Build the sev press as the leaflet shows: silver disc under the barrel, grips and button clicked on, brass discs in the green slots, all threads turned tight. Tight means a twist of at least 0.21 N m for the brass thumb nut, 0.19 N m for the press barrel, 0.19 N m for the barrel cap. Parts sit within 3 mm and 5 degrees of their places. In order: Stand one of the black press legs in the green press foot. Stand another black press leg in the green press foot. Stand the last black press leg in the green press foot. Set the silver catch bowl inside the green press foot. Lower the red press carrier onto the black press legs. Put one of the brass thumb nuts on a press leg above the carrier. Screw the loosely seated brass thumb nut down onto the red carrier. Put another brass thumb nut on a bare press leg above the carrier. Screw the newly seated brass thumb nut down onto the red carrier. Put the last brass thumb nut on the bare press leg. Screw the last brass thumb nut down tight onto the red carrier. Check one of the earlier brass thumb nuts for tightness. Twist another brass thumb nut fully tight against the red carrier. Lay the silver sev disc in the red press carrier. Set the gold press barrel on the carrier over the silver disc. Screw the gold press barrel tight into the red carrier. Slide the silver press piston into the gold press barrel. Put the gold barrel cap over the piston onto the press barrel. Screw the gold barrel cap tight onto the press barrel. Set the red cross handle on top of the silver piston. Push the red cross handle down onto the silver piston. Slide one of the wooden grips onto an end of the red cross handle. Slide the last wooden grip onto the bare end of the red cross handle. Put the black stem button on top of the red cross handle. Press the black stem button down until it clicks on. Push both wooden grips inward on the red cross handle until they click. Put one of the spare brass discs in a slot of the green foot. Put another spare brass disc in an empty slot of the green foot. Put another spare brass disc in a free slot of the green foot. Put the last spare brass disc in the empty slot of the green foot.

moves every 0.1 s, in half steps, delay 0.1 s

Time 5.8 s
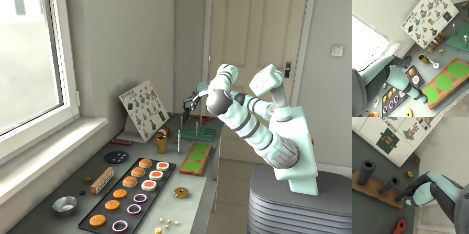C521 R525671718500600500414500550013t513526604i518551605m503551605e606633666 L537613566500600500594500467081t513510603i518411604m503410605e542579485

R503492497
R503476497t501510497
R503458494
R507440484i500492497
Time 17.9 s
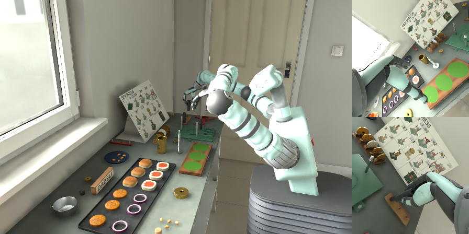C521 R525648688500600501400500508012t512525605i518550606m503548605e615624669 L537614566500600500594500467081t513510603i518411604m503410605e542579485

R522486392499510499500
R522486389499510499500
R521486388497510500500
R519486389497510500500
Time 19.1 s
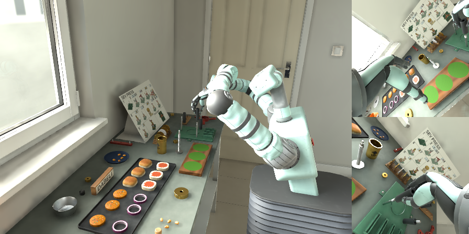C521 R534642635500600500404500527012t512525604i519550606m503549605e619615668 L537614566500600500594500467081t513510603i518411604m503410605e542579485

hold
Rm500498499
Rt502509498
hold
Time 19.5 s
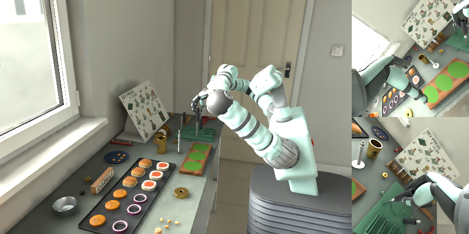C521 R534642635500600500404500526012t512524604i518550606m504548605e619615668 L537614566500600500594500467081t513510603i518411604m503410605e542579485

R499496499
hold
hold
hold
R503506497499500499500
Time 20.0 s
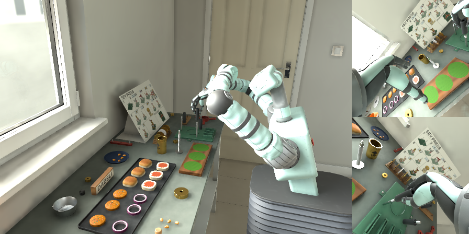C521 R534642635500600500404500526012t513524604i518550606m504548605e618615668 L537614566500600500594500467081t513510603i518411604m503410605e542579485

R503516497496500499500
R501518499
R501518499
R503528497
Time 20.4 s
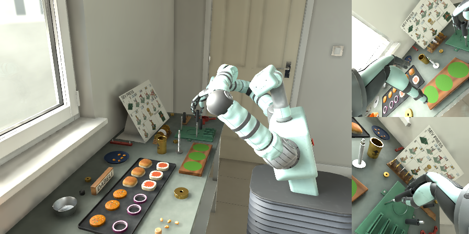C521 R534646635501600498404501526012t513524604i518550606m504548605e619617669 L537614566500600500594500467081t513510603i518411604m503410605e542579485

R501542496
R501554499
R501560499
R501562499
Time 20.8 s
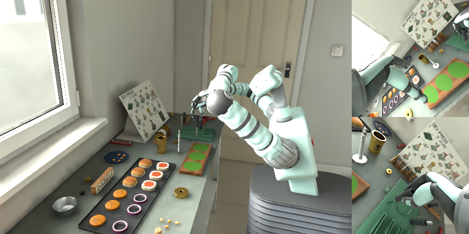C521 R534657635501600498404501526012t513524604i518550606m504548605e620621670 L537614566500600500594500467081t513510603i518411604m503410605e542579485

R503558497
R501544496
R500526497
R501510499t502510498m500499500
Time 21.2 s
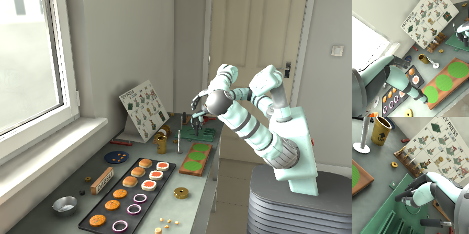C521 R534669635501600498404501526012t512524605i518550606m504548605e620625670 L537614566500600500594500467081t513510603i518411604m503410605e542579485

hold
hold
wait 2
Rt502507498i499494498
Rt501502500i500498500m500499500
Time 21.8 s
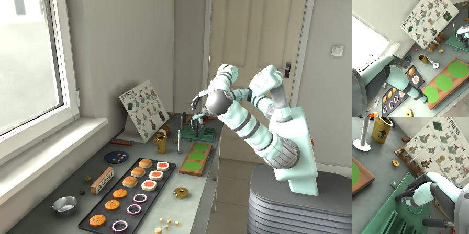C521 R534670635501600498404501526012t513524605i518550606m504548605e620626670 L537614566500600500594500467081t513510603i518411604m503410605e542579485

Rt500499500i500501500m500501500
Rt500499500i500501500m500502500
Rt500498500i500502500m500503500
Rt500498500i500502500m500503500
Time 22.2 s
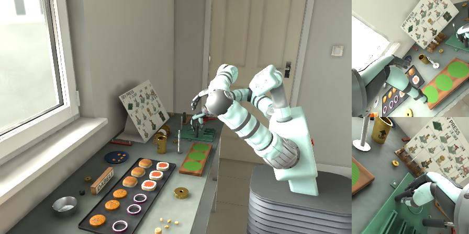C521 R534670635501600498404501526016t513522605i518552606m503550605e620626670 L537614566500600500594500467081t513510603i518411604m503410605e542579485

Rt500495500i500507500m500507500
Ri500507500m500509500
Rt500498500
hold
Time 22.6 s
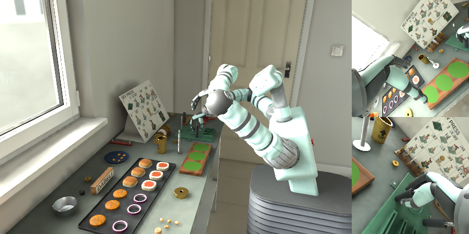C521 R534670635501600498404501526027t513518605i518558606m503558606e620626670 L537614566500600500594500467081t513510603i518411604m503410605e542579485

hold
Rt500501500
Ri499500499
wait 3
R503476497
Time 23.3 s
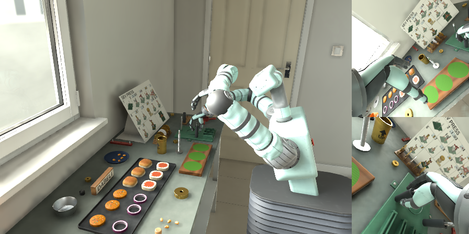C521 R534670635501600498404501526028t513519605i517559605m503560606e620626670 L537614566500600500594500467081t513510603i518411604m503410605e542579485

R501456499t500499499i500502500m500501499
R497446509500498500500
R495448523500494500500t500499500m500501500
R487466548501486501500
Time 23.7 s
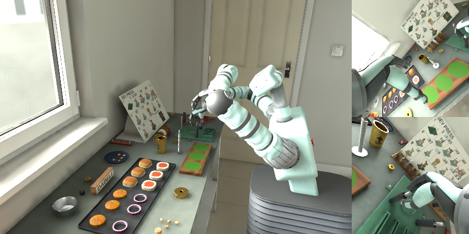C521 R534660638501600498403501524030t513518604i517561605m503561605e621622670 L537613566500600500594500467081t513510603i518411604m503410605e542579485

R479484574501480501500
R476496590501478501500
R473500598501476501500
R473500601503474500500
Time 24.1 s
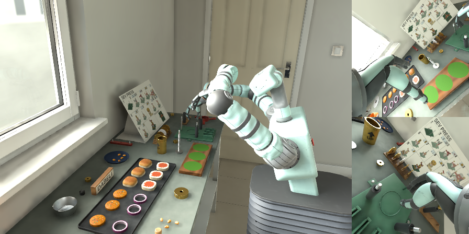C521 R528659657501600498400501508031t513518605i517561605m503561605e623624671 L537614566500600500594500467081t513510603i518411604m503410605e542579485

R475498600504474501500
R475498600503474503500
R473500601503474503500
R474500594504476501500
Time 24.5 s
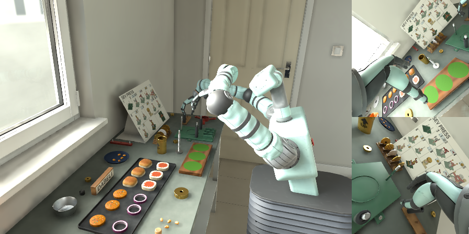C521 R522659680500600499401500488031t513518605i517561605m503561605e615629669 L537613566500600500594500467081t513510603i518411604m503410605e542579485

R477498580504478501500
R485498554503484500500
R492496531503490500500
hold
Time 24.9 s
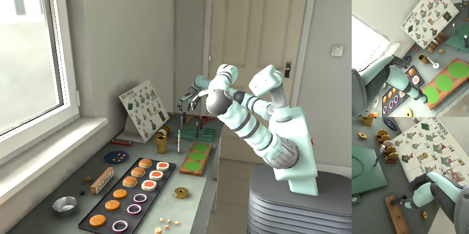C521 R519660693500600499403500476031t513518605i517561605m503561605e604630665 L536614566500600500594500467081t513510603i518411604m503410605e542579485

R501496499
hold
hold
hold
hold
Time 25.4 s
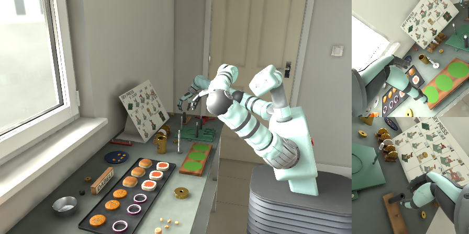C521 R518659694500600500403500475031t513518605i517561605m503561605e600629663 L537614566500600500594500467081t513510603i518411604m503410605e542579485

hold
R503494494
hold
R504496496
hold
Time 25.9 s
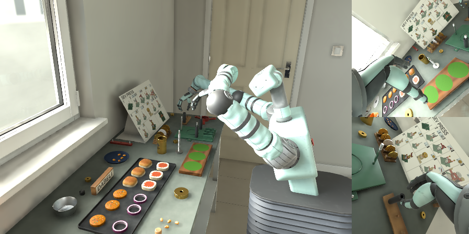C521 R518659694500600500403500475031t513518605i517561605m503561605e601629663 L537614566500600500594500467081t513510603i518411604m503410605e542579485

hold
R504510496
R504526496
R503536497
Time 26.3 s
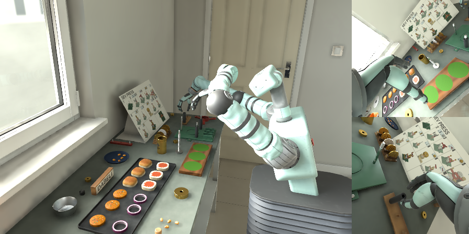C521 R519663694500600500403500475031t513518605i517561605m503561605e602631664 L537614566500600500594500467081t513510603i518411604m503410605e542579485

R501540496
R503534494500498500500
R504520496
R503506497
